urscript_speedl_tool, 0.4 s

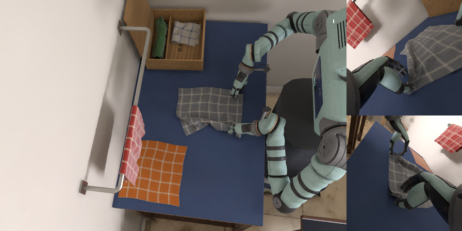R 178 1338 656, 0 99 -13, -67 -9 -74, 28, tips 13 19 104, 18 60 105, 3 60 105. L 153 1338 470, -18 97 13, 98 18 5, 29, tips 13 -18 105, 17 -60 105, 4 -60 105. Base. Camera 1364, -8 92 38, 100 9 0

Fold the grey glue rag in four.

speedl(in_tool([-0.003, -0.001, -0.002, 0.00, 0.00, 0.00]), a=5) # right
rq_move(166) # right
set_thumb([0.000, 0.000, 0.000]) # right
set_index([0.000, 0.000, 0.000]) # right
set_middle([0.000, 0.000, 0.000]) # right
speedl(in_tool([-0.005, 0.000, -0.001, 0.00, 0.00, 0.00]), a=5) # left
rq_move(163) # left
set_thumb([0.000, 0.000, 0.000]) # left
set_index([0.000, 0.000, 0.000]) # left
set_middle([0.000, 0.000, 0.000]) # left
set_base([0.000, 0.000, 0.000])
